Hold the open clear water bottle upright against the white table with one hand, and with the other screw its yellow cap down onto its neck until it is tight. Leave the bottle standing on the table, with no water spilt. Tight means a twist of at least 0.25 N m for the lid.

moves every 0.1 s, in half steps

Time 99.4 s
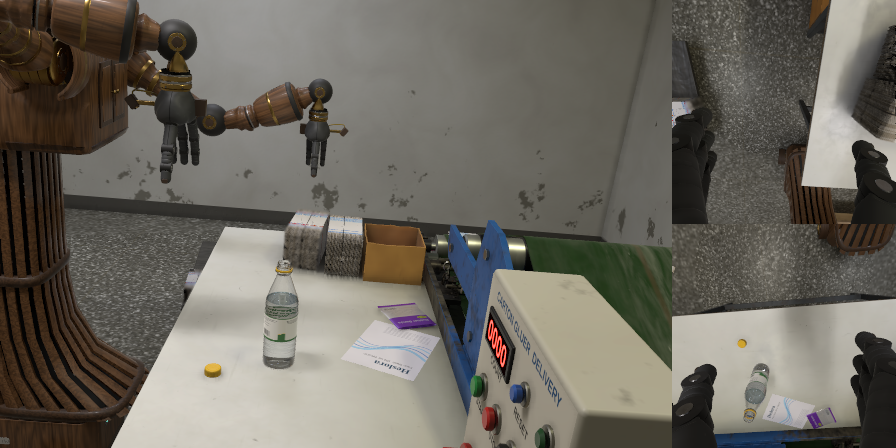C519 R428579547500600500500500600126t500425645i523574647m500574647r477574647e345509529 L493618731500600500500500400126t500576645i523426647m500426647r477426647e412588731

hold
Rr500503499
Rr500511495
Rr500517491
Rr500521487
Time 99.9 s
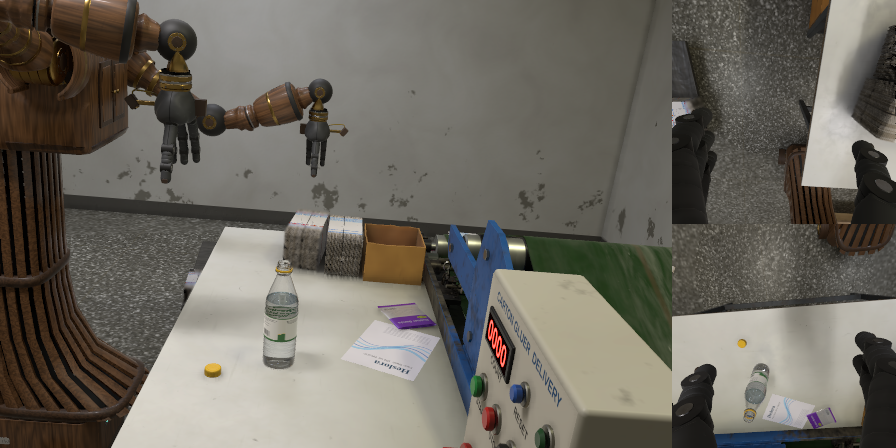C519 R428579547500600500500500600126t500425645i523574647m500574647r477586641e345509529 L493618731500600500500500400126t500576645i523426647m500426647r477426647e412588731

Rr500517489
Rr500512492
Rr500507494
Rr500504496
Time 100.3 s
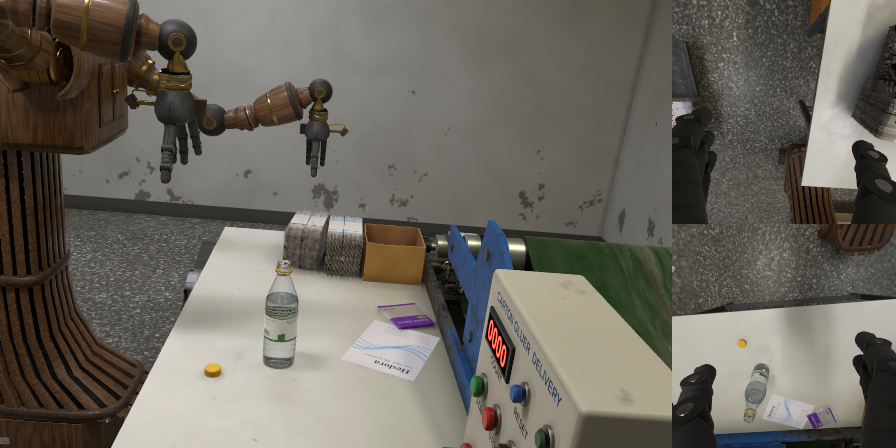C519 R428579547500600500500500600126t500424645i523574647m500574647r477600631e345509529 L493618731500600500500500400126t500576645i523426647m500426647r477426647e412588731

Rt500501500i500499500m500499500
R503504497507504499500t500509500i500491500m500491500
R511510494516512498500t500512500i500488500m500488500
R524520488530522495500t500511500i500489500m500489500
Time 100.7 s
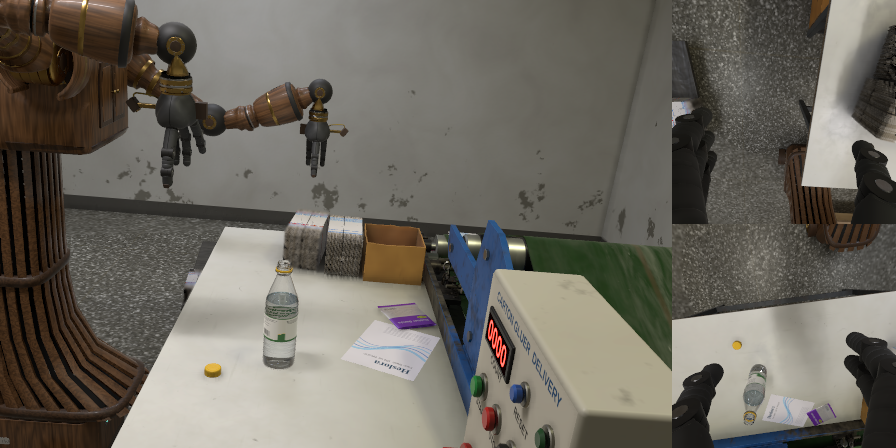C519 R430580547501600509506491599113t500433646i523564647m500564647r477602629e345511528 L493618731500600500500500400126t500576645i523426647m500426647r477426647e412588731

R536532482542530492500t500509499i500490499m500490499
R543540479551534487500t500507499i500489499m500489499
R550544480555538482500t500507500i500489500m500489500 L498498499
R553546481557540478500t500507500i500488500m500488500
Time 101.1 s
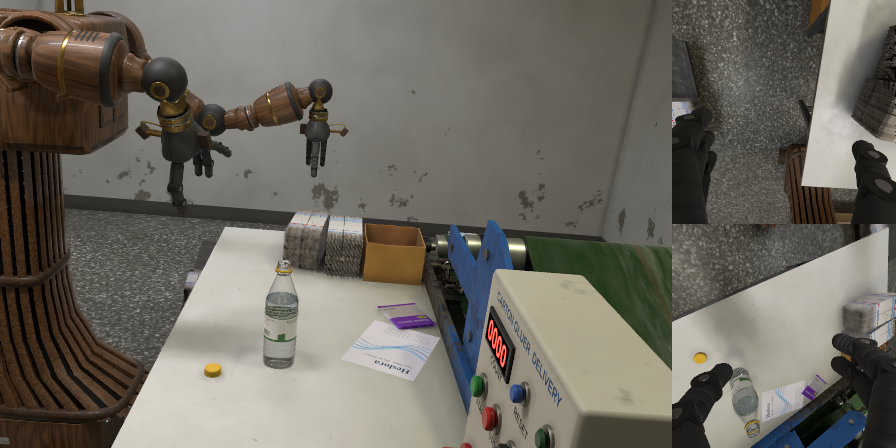C519 R441589543519588544528452583092t500441645i523551647m500551647r477603629e345528524 L493618731500600500500500400126t500576645i523426647m500426647r477426647e412588731

R557548483556538476500t500507500i500487500m500487500e489606491
R558548485553540472500t500508500i500488500m500488500e492574499 Le500502500
R562548482549542471500t500509500i500488500m500488500
R563546483544546466500t500510500i500495500m500495500
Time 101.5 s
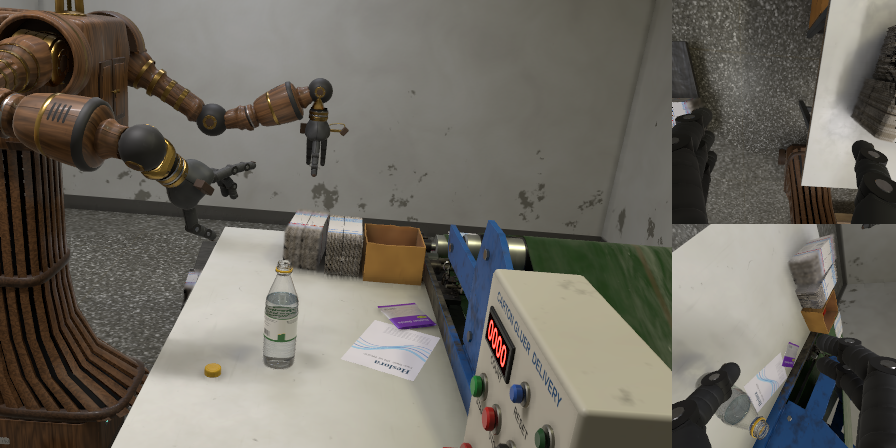C519 R454599540551558563535418546070t500450645i523537647m500537647r477603629e342549524 L493618731500600500500500400126t500576645i523426647m500426647r477426647e412588731

R566548486542548466500t500510500i500495500m500495500
R568542487540550467500t500510500i500496500m500496500
R571536491537552468500t500510500i500496500m500496500
R572530493536554472500t500502500i500499500m500499500
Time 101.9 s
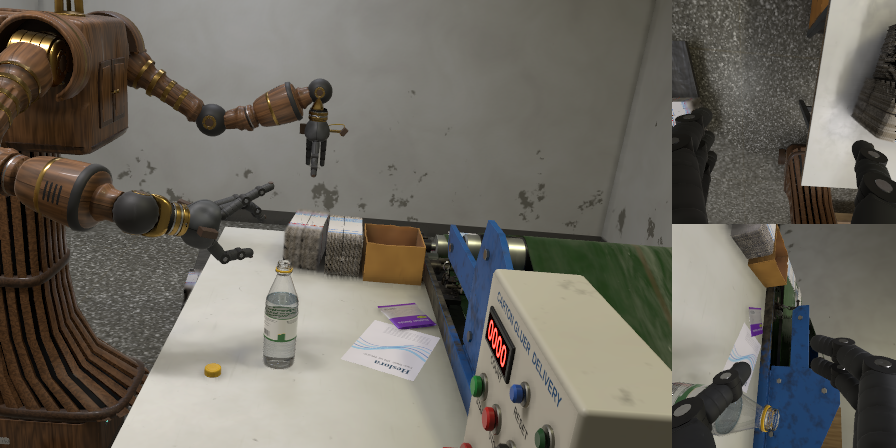C519 R470608537583524550524403507055t500460645i523533647m500533647r477603629e340573529 L493618731500600500500500400126t500576645i523426647m500426647r477426647e412588731

R574522494533558473500t500507499i500493499m500493499r500499501
R573512496532560476500t500504500i500499500m500499500r500500501
R571504495530558480500t500505500
R560496497525550487500t500506499i500497500m500497500r500499501
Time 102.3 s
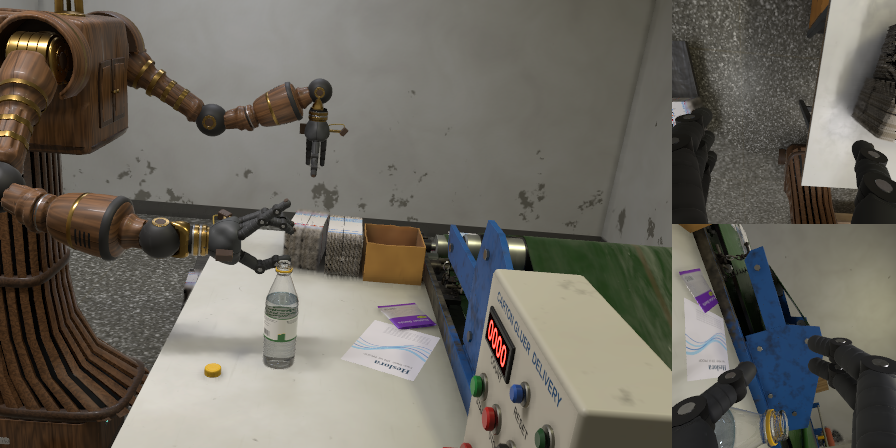C519 R486610535599502513505403476049t500464645i523531647m500531647r477603629e344595542 L493618731500600500500500400126t500576645i523426647m500426647r477426647e412588731

R542492498520538493500t500502500i500501500m500501500r500499500
R531490498514528497500t500501500
R528488494512526496500r500501499
R532486492516530498500
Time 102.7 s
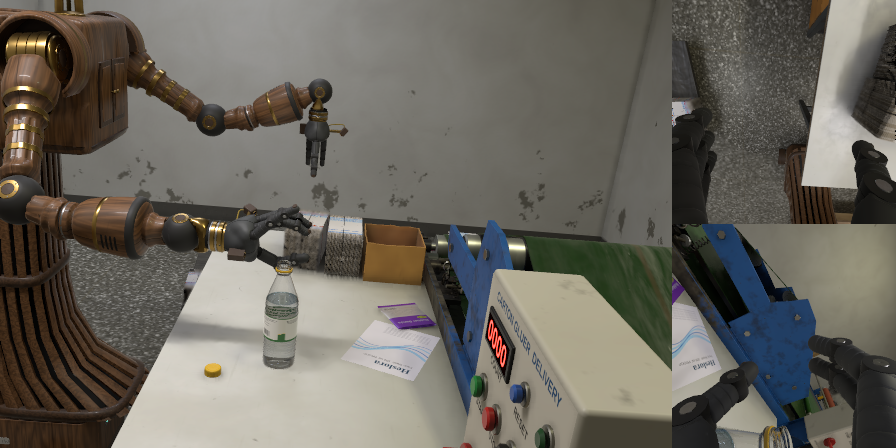C519 R493609533600499490496407465048t500466645i523531646m500531646r477602629e349604551 L493618731500600500500500400126t500576645i523426647m500426647r477426647e412588731

R538486492523536503500
R543486490527540507500
R542486487530542510500
R539488484533544514500
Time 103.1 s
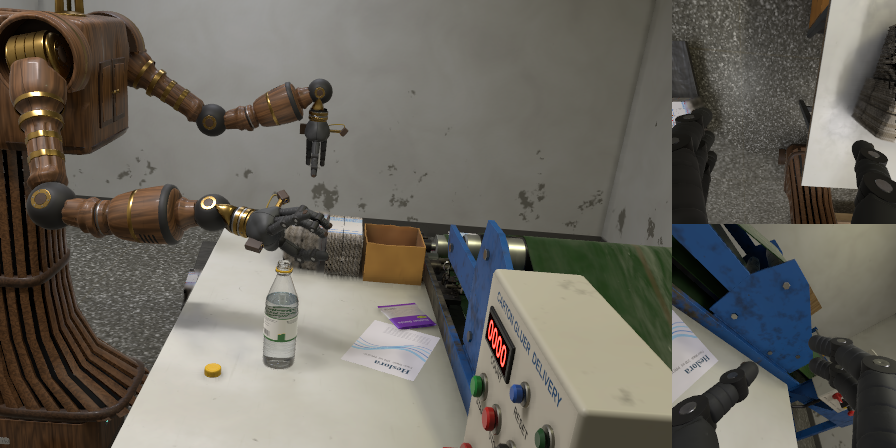C519 R502607530592511462488416448048t500466645i523532646m500532646r477602629e362609561 L493618731500600500500500400126t500576645i523426647m500426647r477426647e412588731

R536490482538542518500
R532492481541540521500
R524496480543540527500
R516500478545538532500
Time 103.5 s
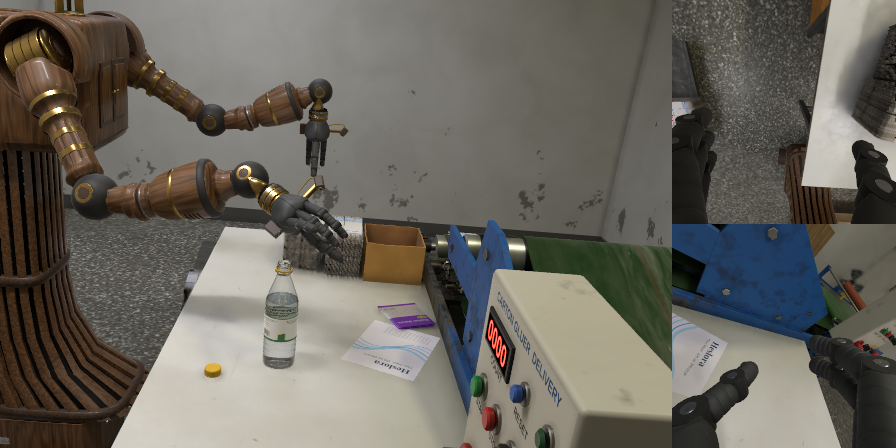C519 R508607525573541445483433428048t500466645i523532646m500532646r477602629e381605570 L493618731500600500500500400126t500576645i523426647m500426647r477426647e412588731

R505502478548536535500
R494502478550534536500
R482502480550530536500
R473502482547528533500
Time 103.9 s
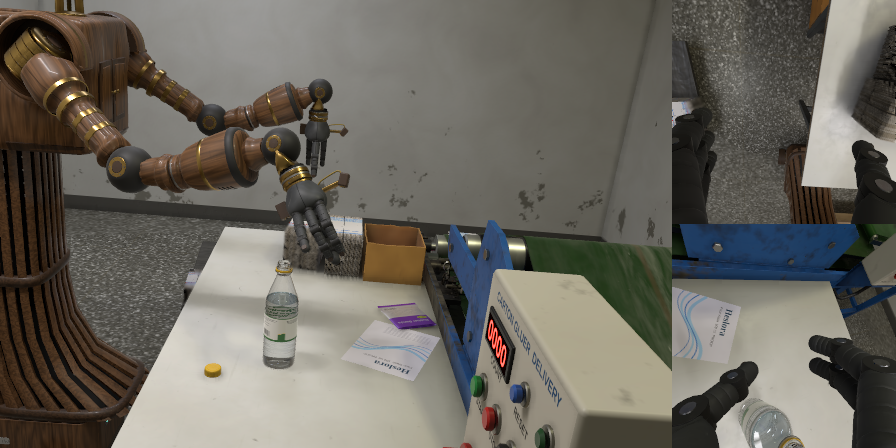C519 R506609520544576453478458412048t500466645i523532646m500532646r477602629e399589572 L493618731500600500500500400126t500576645i523426647m500426647r477426647e412588731

R464502487545526532500
R456500490544524529500
R451498493543524527500
R450498496541522526500
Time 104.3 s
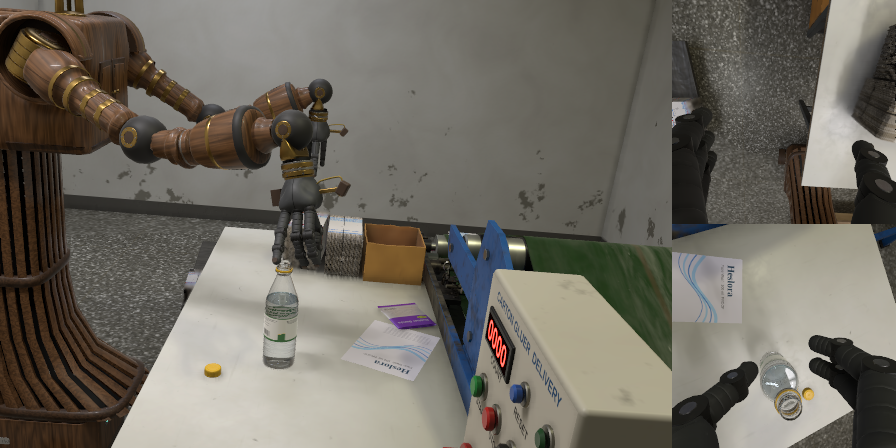C519 R496609519519595476467483407048t500466645i523532646m500532646r477602629e407572569 L493618731500600500500500400126t500576645i523426647m500426647r477426647e412588731

R450494501538518522500
R454494507534516518500
R463496506524512514500
R474496504516508509500
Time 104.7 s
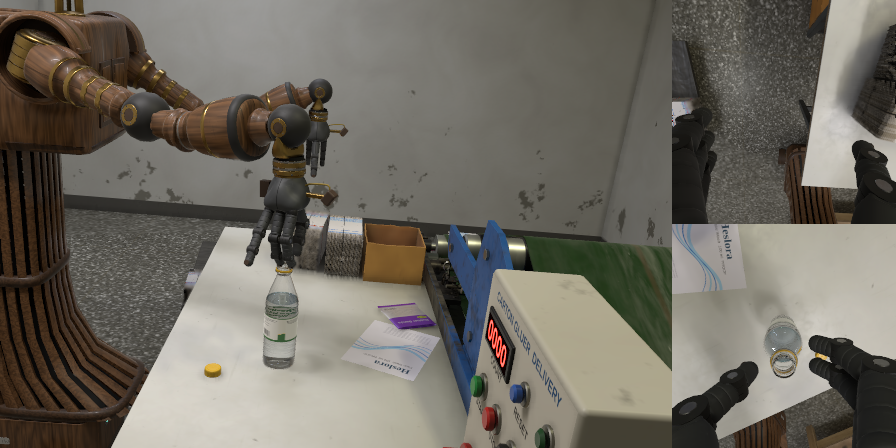C519 R486609520505600496459498409048t500466645i523532646m500532646r477602629e409560565 L493618731500600500500500400126t500576645i523426647m500426647r477426647e412588731

R488498504509504504500
hold
hold
R497500501
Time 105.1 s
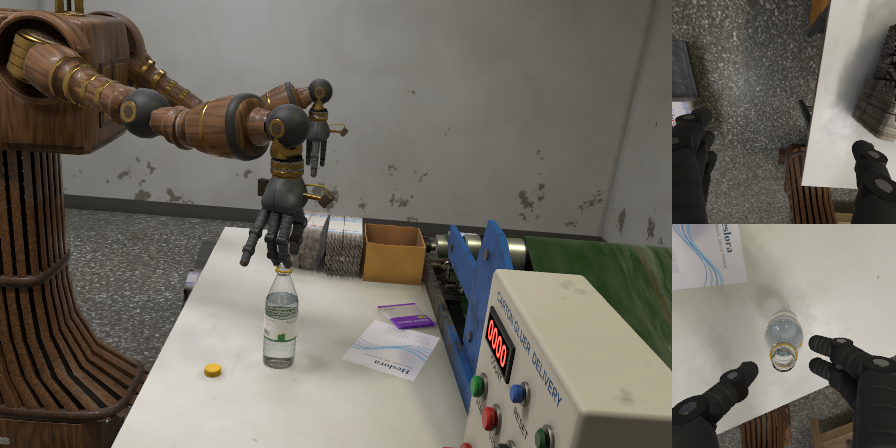C519 R486609521504600499458500409048t500466645i523532646m500532646r477602629e409558565 L493618731500600500500500400126t500576645i523426647m500426647r477426647e412588731

R491506505
R484516508
R486526507
R492532503
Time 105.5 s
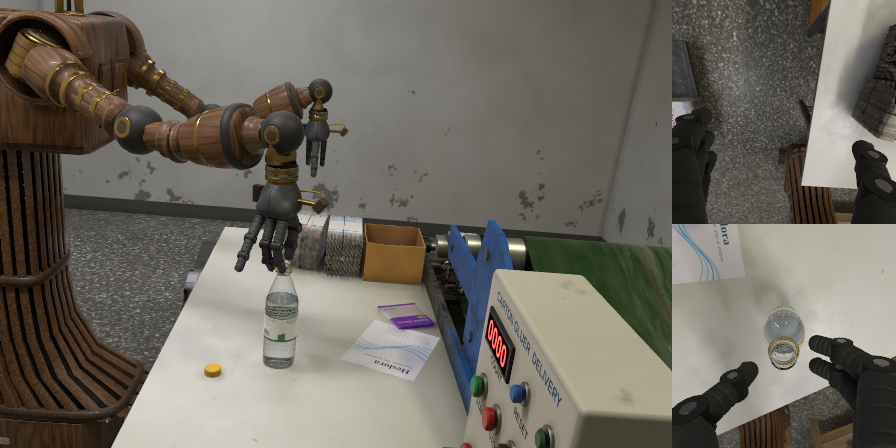C519 R483613522504600498458500409048t500466645i523532646m500532646r477602629e406566564 L493618731500600500500500400126t500576645i523426647m500426647r477426647e412588731

R497532501
R500526500
R500514500
hold
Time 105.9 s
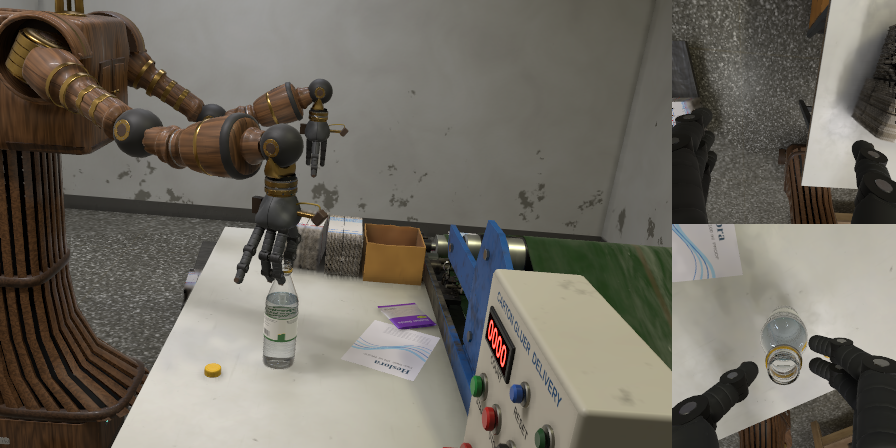C519 R483618522504600499458500409048t500466645i523532646m500532646r477602629e406568564 L493618731500600500500500400126t500576645i523426647m500426647r477426647e412588731

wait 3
Rt500504500i500496500m500496500
Rt500505500i500495500m500495500
Rt500505500
Rt500505500i500495500m500495500
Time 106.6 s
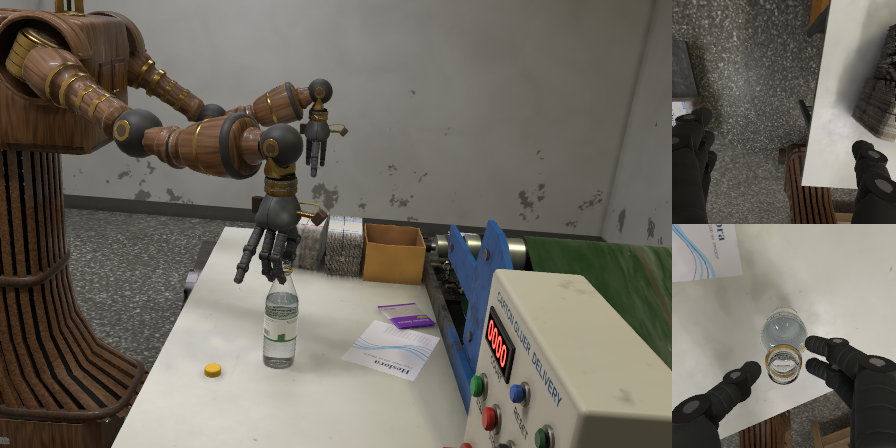C519 R483618522504600499458500409040t500470645i523528646m500528646r477602629e406568564 L493618731500600500500500400126t500576645i523426647m500426647r477426647e412588731

Rt500505500i500495500m500495500
Rt500505500
Rt500505500i500495500m500495500
Rt500505500i500495500m500495500
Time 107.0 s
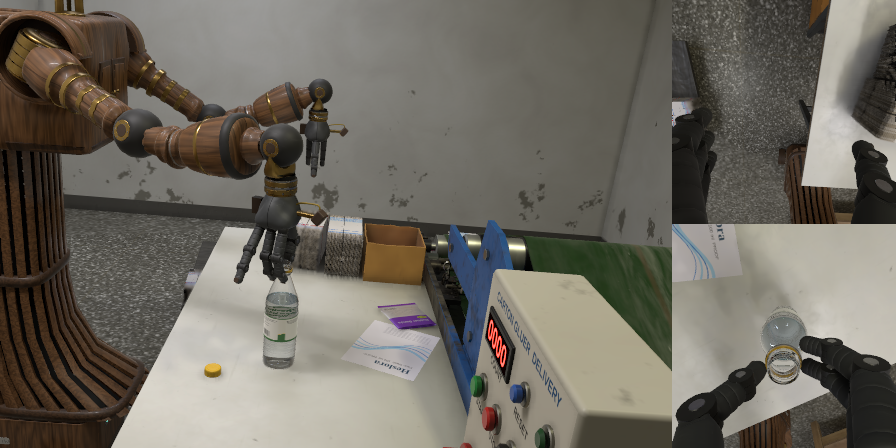C519 R483618522504600499458500409030t500475645i523523646m500523646r477602629e406568564 L493618731500600500500500400126t500576645i523426647m500426647r477426647e412588731

Rt500505500
Rt500505500i500495500m500495500
Rt500505500i500495500m500495500
Rt500505500
